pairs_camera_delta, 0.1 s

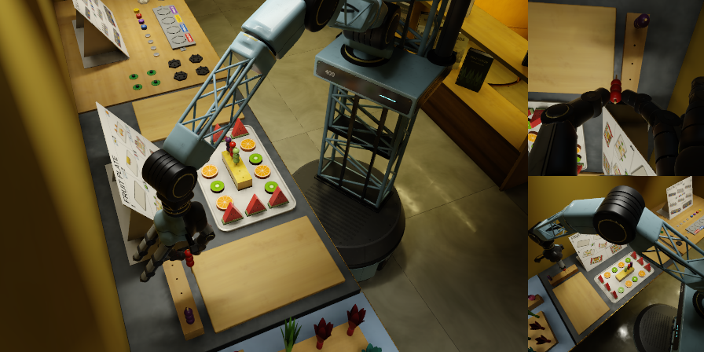R -185 183 1092, 0 67 75, -92 29 -26, 15, tips 0 -21 176, 30 112 168, 0 17 178, -30 115 166. Base. Camera 1129, 0 -66 -75

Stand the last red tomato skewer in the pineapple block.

position x=+35 y=-36 z=+27 rotation rx=+0.3 ry=+0.1 rz=-0.1 grip=-14 thumb thumb_x=+0 thumb_y=+5 thumb_z=-2 index index_x=+0 index_y=+2 index_z=-2 middle middle_x=+0 middle_y=-8 middle_z=-3 ring ring_x=+0 ring_y=+0 ring_z=+0 | base forward=+0 left=+0 turn_left=+0.0
